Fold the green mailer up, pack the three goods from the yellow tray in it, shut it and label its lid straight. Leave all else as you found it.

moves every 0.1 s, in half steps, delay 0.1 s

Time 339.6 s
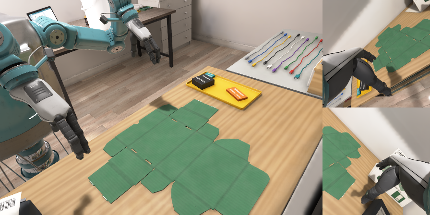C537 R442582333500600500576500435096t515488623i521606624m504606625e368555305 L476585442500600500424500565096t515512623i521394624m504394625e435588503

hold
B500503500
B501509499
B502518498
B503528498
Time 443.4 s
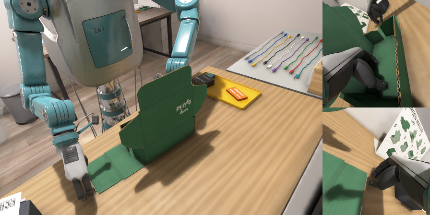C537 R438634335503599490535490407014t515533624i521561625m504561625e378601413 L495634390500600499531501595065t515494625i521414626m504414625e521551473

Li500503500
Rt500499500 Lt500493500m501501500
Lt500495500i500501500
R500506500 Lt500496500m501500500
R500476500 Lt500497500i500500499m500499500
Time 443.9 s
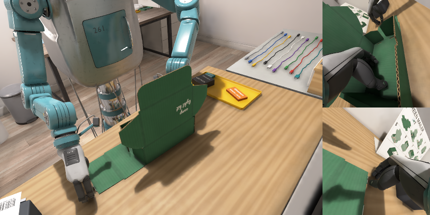C537 R438634335503599490535490407013t515534624i521561625m504561625e377601413 L495634390500600499530501595065t515494624i521414626m504415625e521551473

R496442504500500500500t500498501
R482436521500506500500 Lt500497500
R469462538500512500500 L500512506
R473514534500510500500 L499470508i500500501
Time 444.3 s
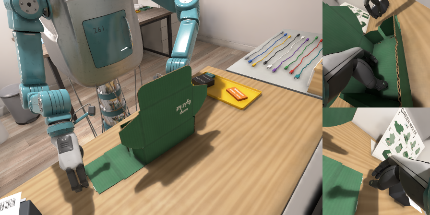C537 R434623339503599490530490405015t515532625i521561625m504561625e375602414 L495634390500600500531500595065t515494624i521414625m504414624e521551473

R488556521t500501500 L497432510500504500500
R497564512502502502500 L495456512498510500500t500501500i500500501
R498548504 L489518519500512500500
R500524500500500500500 L491546513
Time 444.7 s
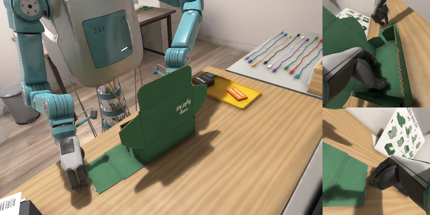C537 R432634342502599490528490405014t515532625i521561625m504561625e374603420 L494628393501600500536500593064t515492624i521414626m504414625e525547475

R500512500 L498538504500504502500
R500512500t500499500 L500532498
L500530498500500500500
L500520500
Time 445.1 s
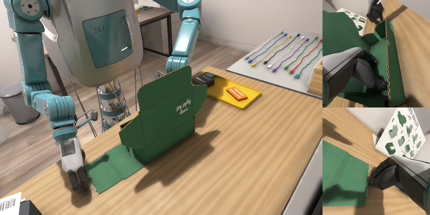C537 R432634342502599490528490405013t515533624i521561625m504561625e374603420 L494634393500600499537501593065t515495624i521416626m504414625e523552475

Li500497499
hold
Rt500498500 Lt500498500i500496499
Lt500497501m500499501
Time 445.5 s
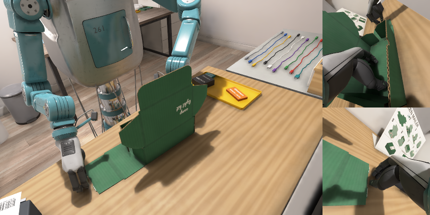C537 R432634342502599490528490405013t515533624i521561625m504561625e374603420 L493634393500600499537501593067t515495624i521413625m504414625e523552475

R506512502 Li499498500m500499501
R512510507t501497501 Lt500496501i500500501
R515510511500500500500 Li500501501
R515510511 Lt500496500m500498501
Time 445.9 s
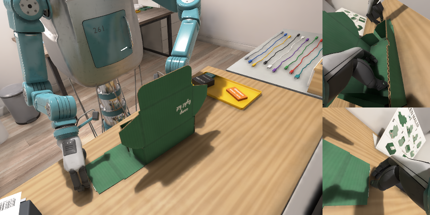C537 R434634343502599490528490405012t513535623i521561625m504561625e375604421 L493634393500600499537500593067t515495624i521412625m504414625e523552475

Rt504495502 Lt500495500i500502500
R506508502502500498500t504494502
R504504502507500484500t505493502 Lt500494500
R500500500514500471500t506492502 Li500502500m500497501
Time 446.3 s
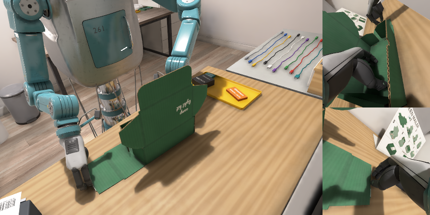C537 R434634344506599491527490404011t512535623i521561625m504561625e374604422 L493634393500600499537501593067t515495624i521412625m504414625e523552475

R498496500517500463500t507492502 Li500502500
R500492500517500461500t508491502 Lt500493500
R502490502517502461500t509491502 Lt500492501i500502500m500496501
R504488504515502465500
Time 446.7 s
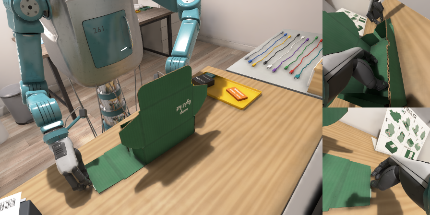C537 R434632344532595503525494403013t511533624i521561625m504561625e369603423 L494634393500600499537501593067t515495624i521413625m504415625e523552475

R511478509508502477500t511492502 L502520504i500502500
R519468513499500488500 Lt502491500m500496501
R527464520493498491500t512493502 Lm500495501
R534468527490496493500t513493502 Lt502490500
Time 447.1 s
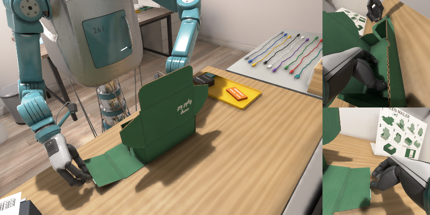C537 R435625345542591502524491403013t512533624i521561625m504561625e368603425 L494634393501600499537501593066t514495624i521414625m504414625e523552475

R538474533486494501500t514492503 Lt502490500
R537480537481494507500
R528478532477494510500t496503499e499502520 Lt503490500i501500500
R526482534477492512500t492506498e487498511
